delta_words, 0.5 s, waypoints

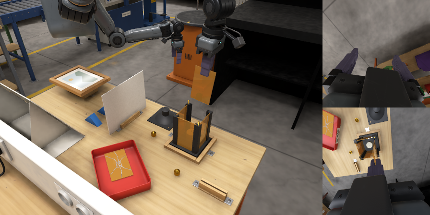R 144 382 720, -7 100 4, 57 0 82, 2. L 93 682 1464, 0 100 0, 25 0 -97, 94. Base. Camera 684, 0 59 81, 100 1 0

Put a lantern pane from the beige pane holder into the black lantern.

R down 18 away 3 tipaway 0 close 2 L right 0 tipaway 0 B500500500
